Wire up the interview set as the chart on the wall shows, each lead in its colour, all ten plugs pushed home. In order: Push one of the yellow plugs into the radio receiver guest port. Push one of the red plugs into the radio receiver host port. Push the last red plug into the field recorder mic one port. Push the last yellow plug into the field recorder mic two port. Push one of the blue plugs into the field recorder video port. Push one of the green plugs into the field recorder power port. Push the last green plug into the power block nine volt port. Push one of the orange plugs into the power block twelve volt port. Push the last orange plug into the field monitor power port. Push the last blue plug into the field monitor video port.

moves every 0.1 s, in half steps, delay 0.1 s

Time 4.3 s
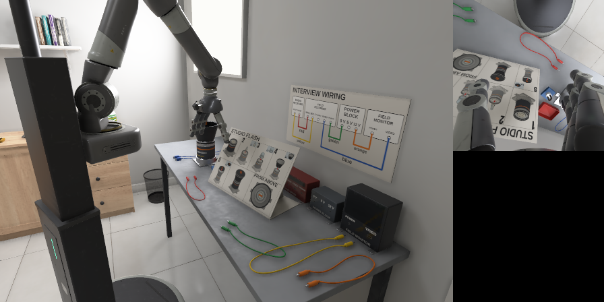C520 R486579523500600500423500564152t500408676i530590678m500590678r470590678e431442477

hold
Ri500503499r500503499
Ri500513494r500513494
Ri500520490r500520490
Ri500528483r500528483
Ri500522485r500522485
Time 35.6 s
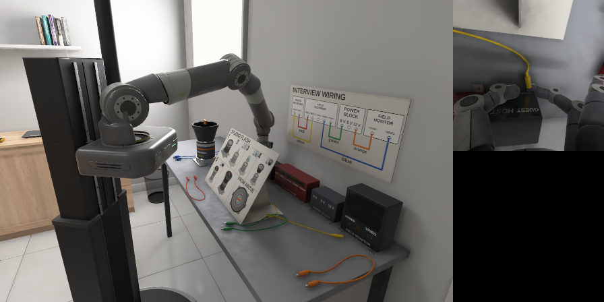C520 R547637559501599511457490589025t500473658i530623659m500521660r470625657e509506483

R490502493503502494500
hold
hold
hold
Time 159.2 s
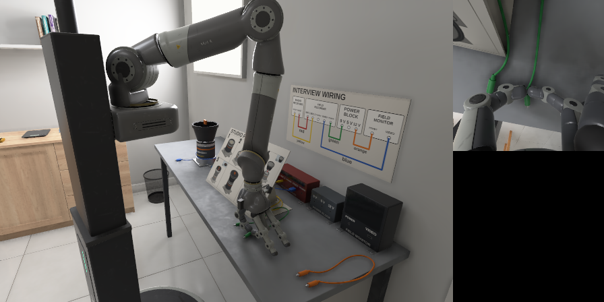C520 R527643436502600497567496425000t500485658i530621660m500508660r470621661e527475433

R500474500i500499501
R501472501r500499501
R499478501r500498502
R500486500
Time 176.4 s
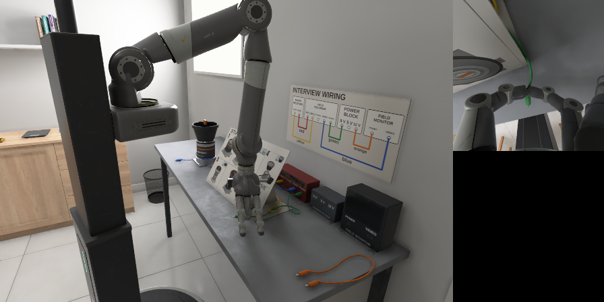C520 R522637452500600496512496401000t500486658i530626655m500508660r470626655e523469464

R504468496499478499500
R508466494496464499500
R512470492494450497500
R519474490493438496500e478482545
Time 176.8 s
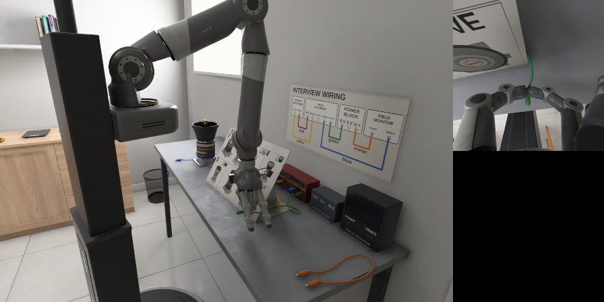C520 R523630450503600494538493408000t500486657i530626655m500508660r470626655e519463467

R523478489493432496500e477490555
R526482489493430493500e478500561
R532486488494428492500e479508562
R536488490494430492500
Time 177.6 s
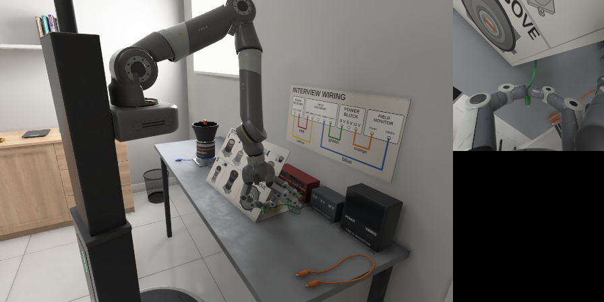C520 R541623446521598500597479494000t500486657i530626655m500508660r470626655e513467487

R571498502502430486500e514534505
R571500508504430487500e521534492
R567504512505430488500e523534483
R559506521507430490500e524536479
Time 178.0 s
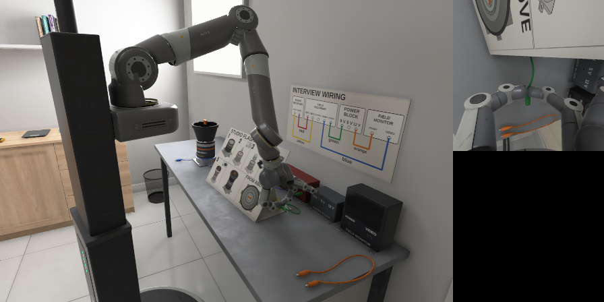C520 R557623448526595516584469545000t500486657i530626655m500508660r470626655e517475487

R552506526508430491500e526536475
R545508530510430492500e524536476
R538512532508430494500e522540479
R537514536510428495500e520544481
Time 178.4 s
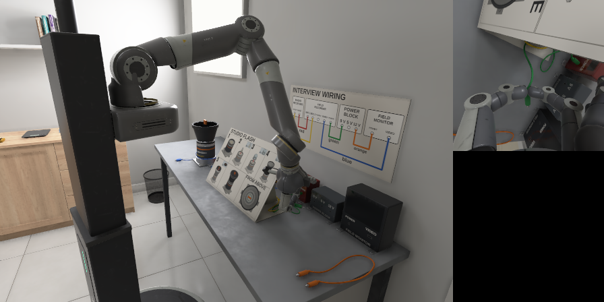C520 R567625455517593534546462581000t500486657i530626655m500508660r470626655e522483482

R535514539508428497500
R533518544510430498500
R535522545508432500500
R536526543507436501500
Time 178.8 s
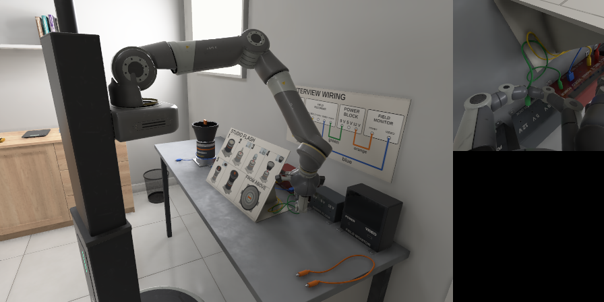C520 R575629465496590544496456590000t500486657i530626655m500508660r470626655e526495478

R538530542507446501500
R534528534506466500500
R528524523503484500500
R515512513
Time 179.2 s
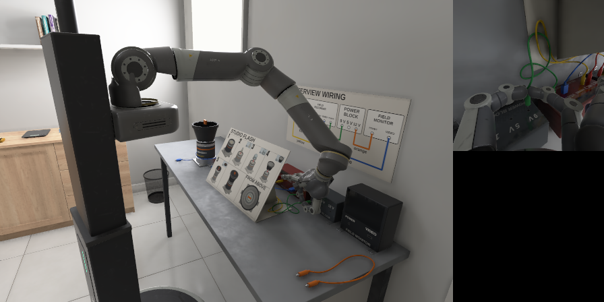C520 R582635472481588544471453583000t500486657i530626655m500508660r470626655e528508473

hold
hold
R500500500
hold
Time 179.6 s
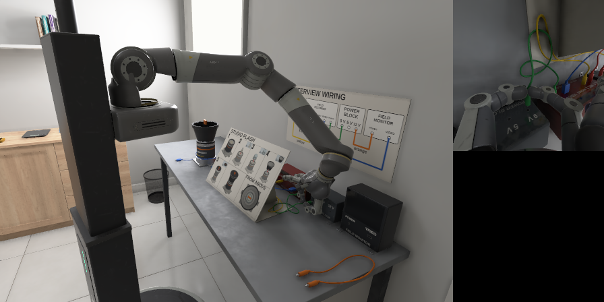C520 R582636473482588544471453583000t500486657i530626655m500508660r470626655e528509473

R506500500497496500500
R510500501496494502500
R510500504497496503500
R507502504
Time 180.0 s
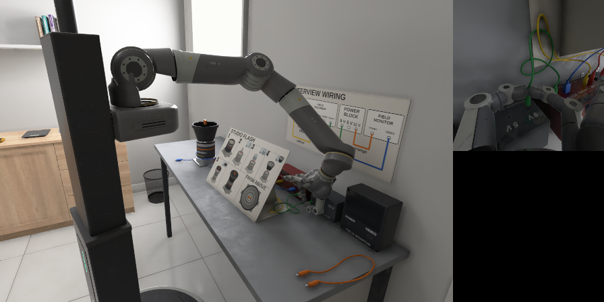C520 R584636473479589542469454583000t500486657i530626655m500508660r470626655e528510473

R507500504
R507500504
R507500504
R507500504
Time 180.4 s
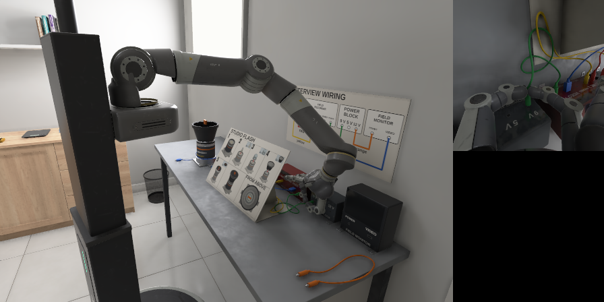C520 R585636474479589541469454583000t500486657i530626655m500508660r470626655e528512472

R507498504
hold
hold
R509498505
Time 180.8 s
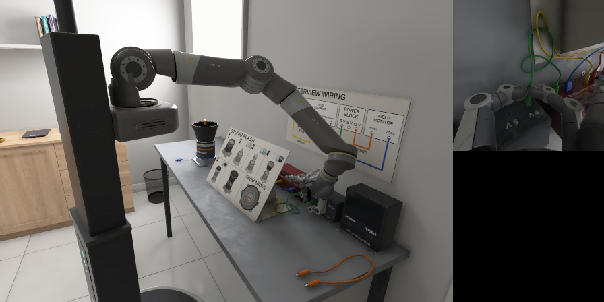C520 R585636474479589541469454583000t500486657i530626655m500509660r470626655e529512472

R512498505
R513498506501500499500
R513498509
R516498512
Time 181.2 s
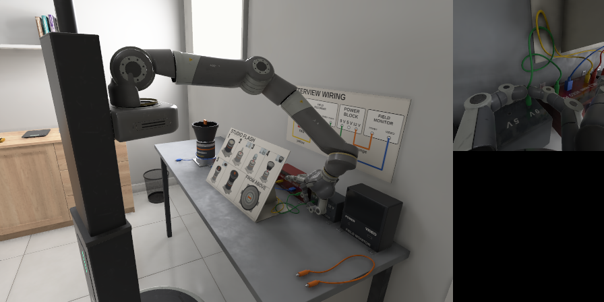C520 R586637474479589541469454583000t500486658i530626655m500509660r470626655e529513471

R519496512
R521496513
R522496514
R518498510
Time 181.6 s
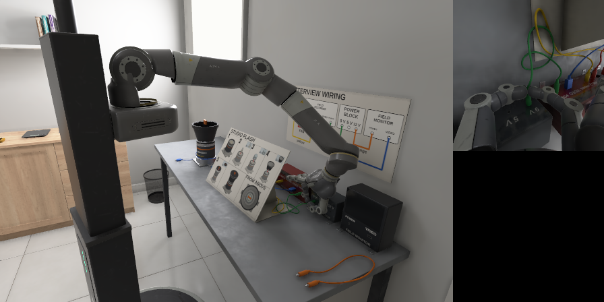C520 R587637474479589541469454583000t500486658i530626655m500509660r470626655e529514470

hold
hold
R518498510507500501500
R518496510511500502500
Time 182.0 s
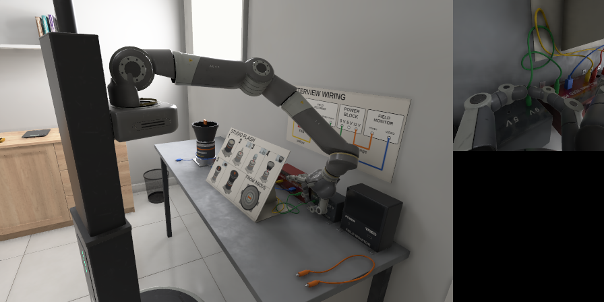C520 R587637475478588543469452582000t500486657i530626655m500509660r470626655e529515469

R520496510513500504500
R520496510510502504500
R521496513507502501500
R522496514
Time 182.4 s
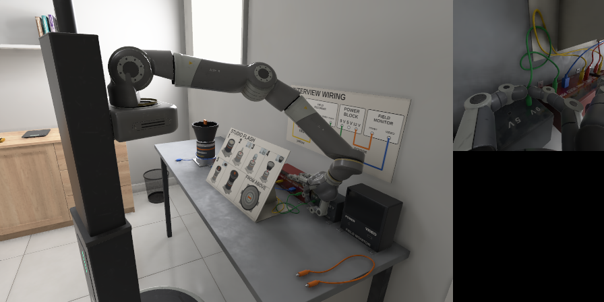C520 R587637474475584548471446579000t500486657i530626655m500509660r470626655e530518463

hold
hold
R513496509t500501500m500498499
R503496506t500500499m500499500
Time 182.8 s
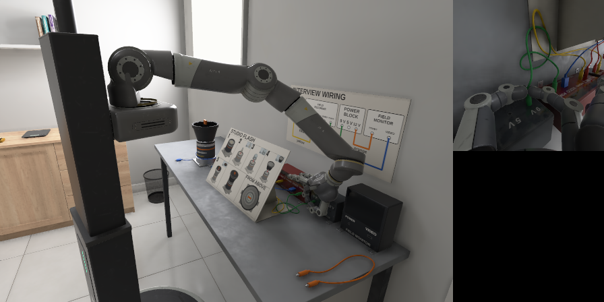C520 R587637474475584549471446579000t500486657i530626655m500509661r470626655e530518463

R502496504t500498500m500502500
Rt500497500m500503500
Rt500496500m500505500
R503498500t500491501m500510500
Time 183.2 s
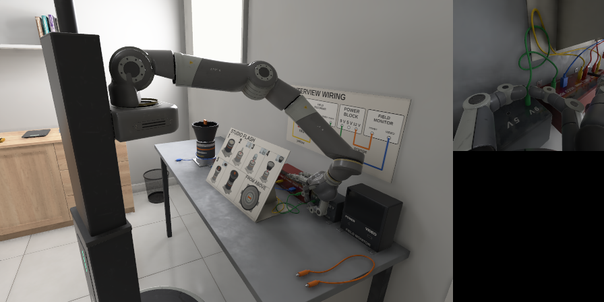C520 R587636475476584549471445579005t500483657i530626655m500511661r470626655e530516464

R497488489500504500500t500488500i500499501m500511500r500499501
R486478474499512499500
R477470463494526497500t500497500i500499502r500499502
R468468461491538498500t500501500
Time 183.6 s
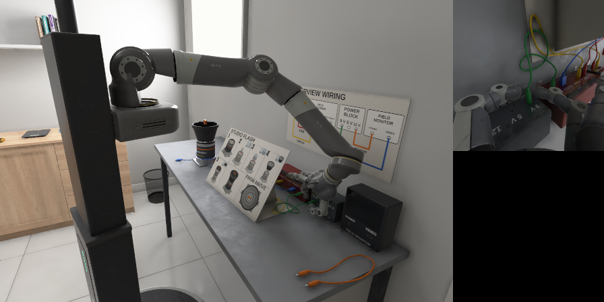C520 R584632470482585550479447582025t500473658i530626656m500522661r470626656e530507467

R464468459489548498500e485424543
R461472457486556498500t500502500
R458472454483560501500
R452470452480566504500
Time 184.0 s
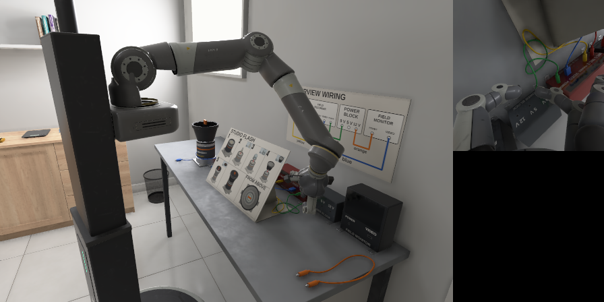C520 R576625460504590544516456588024t500475658i530624658m500522661r470625657e526490476

R446466446479570505500
R436462442479570508500e463438544
R430462440478570512500e459446549
R426464442480570517500e461450540
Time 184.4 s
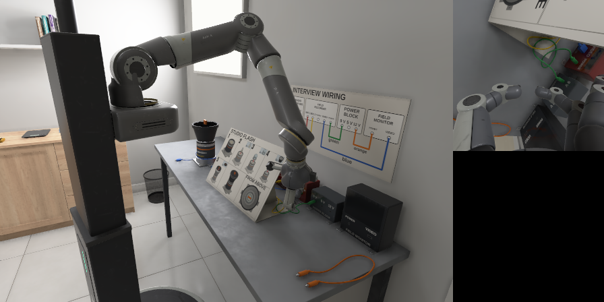C520 R563617447517596523564471572023t500476658i530624658m500522661r470625657e518476485

R425466449484570518500e465454530
R427470453487572518500e469460523
R429474460490572518500e474466514
R430476464492570517500e479470505
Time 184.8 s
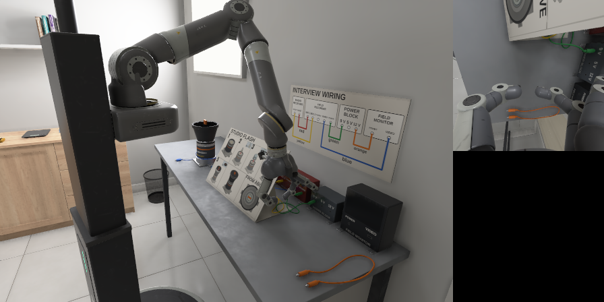C520 R546610436512599505595487528023t500476658i530624658m500522661r470625657e511466490

R429480465495568517500e487474496
R432484468499560516500e495480490
R439488472499548513500
R451494477500530508500
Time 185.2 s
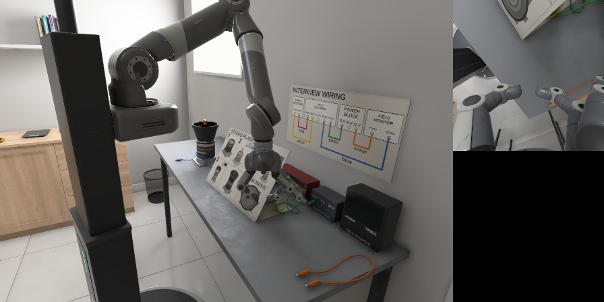C520 R530606428503600500598497482023t500476658i530624658m500522661r470625657e509461488

R465496485500516506500
R483498492
hold
hold
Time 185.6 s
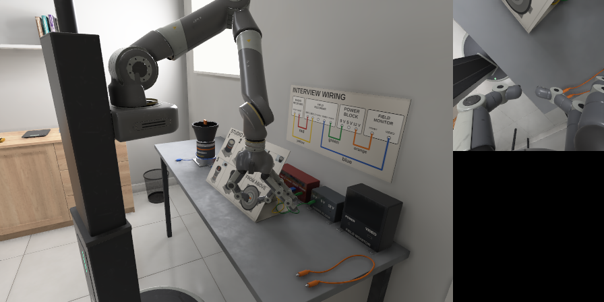C520 R526606426501600500597499475023t500476658i530624658m500522661r470625657e509460486

hold
R504502498
R508504497500500497500
R517506493498502493500
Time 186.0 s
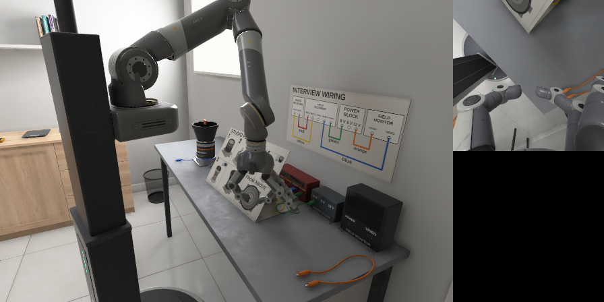C520 R527606426501600500597499475023t500476658i530624658m500522661r470625657e510460486

R528508487497504492500e508500485
R537510482495504490500e511498475
R547510478495506488500e514498470
R554512473493508483500e515498465
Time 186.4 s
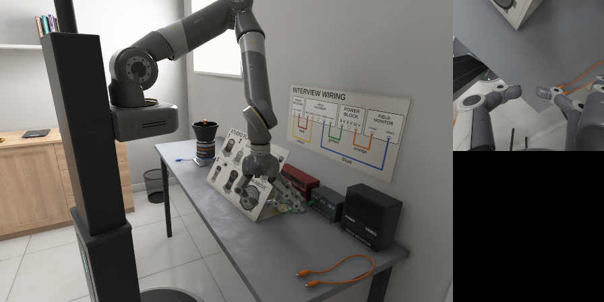C520 R535609422509600496595491472023t500476658i530624658m500522661r470625657e512460481

R555512469492510482500e518498459
R559512462491512483500e519500455
R560510454489514485500e519500452
R555510450489518485500e517500448
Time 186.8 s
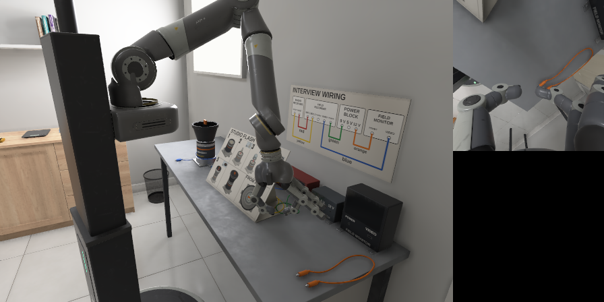C520 R548612413520597488591477464023t500476658i530624658m500522661r470625657e517460471

R553508448489520485500e515500444
R545506444489524488500e514500443
R538504443490526491500e513500441
R530506446491528495500e510500439
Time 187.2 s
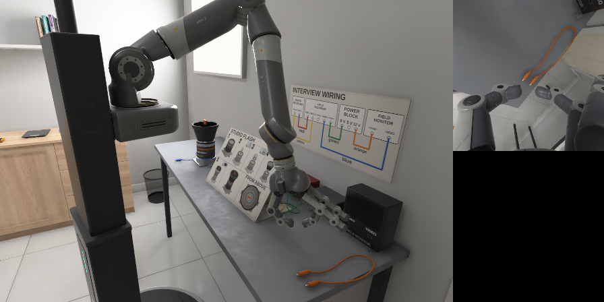C520 R559613401525594476580466451023t500476658i530624658m500522661r470625657e520460457

R523506451494530497500e507502439
R516504455497530500500e504500439
R508504464500530503500
R504504471506530505500
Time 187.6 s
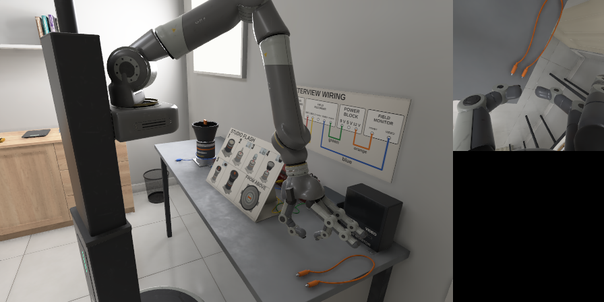C520 R562615391518593469567465434023t500476658i530624658m500522661r470625657e521460443

R500502479510528507500e495498434
R499500486512526505500e493498445
R501500499516526506500e490498442
R503496503517524505500
